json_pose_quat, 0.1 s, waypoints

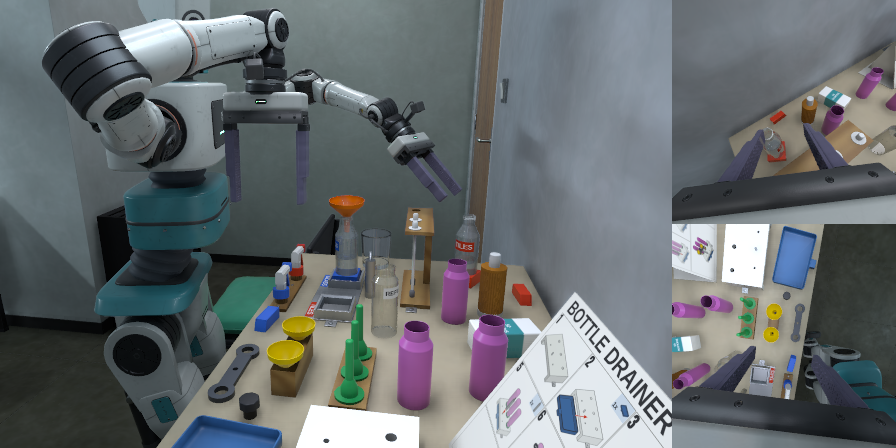R 267 -301 304, -1 -7 -100, -97 23 0, 103. L 663 0 235, 55 -47 -69, -65 -76 0, 71. Base. Camera 337 -1082 483, 5 96 -28, 100 -6 -1
{"right": {"position": [0.267, -0.301, 0.304], "rotation": [0.027, 0.619, -0.785, 0.022], "gripper": 0.103}, "left": {"position": [0.663, 0.000, 0.235], "rotation": [0.138, 0.861, -0.320, 0.369], "gripper": 0.071}, "base": [0.000, 0.000, 0.000]}

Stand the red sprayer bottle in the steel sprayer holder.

{"right": {"position": [0.267, -0.301, 0.303]}, "left": {"position": [0.701, 0.012, 0.224], "rotation": [0.143, 0.858, -0.340, 0.358]}, "base": [0.000, 0.000, -0.001]}
